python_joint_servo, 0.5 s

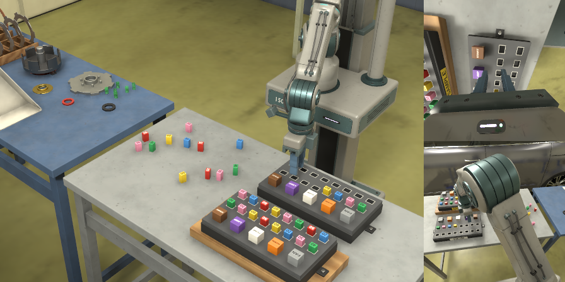R joints -35 34 -13 99 10 48 99, 535 224 95, 0 1 -100, -99 -15 0, 29. Torso joints 427. Camera 1736 888 1107, -64 -51 -57, -62 78 0
arm.servo_j([-0.606, 0.594, -0.227, 1.733, 0.178, 0.830, 1.722])
arm.gripper.move(0.029)
torso.move(0.427)

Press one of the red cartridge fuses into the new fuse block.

arm.servo_j([-0.293, 0.545, -0.165, 1.825, 0.130, 0.780, 1.159])
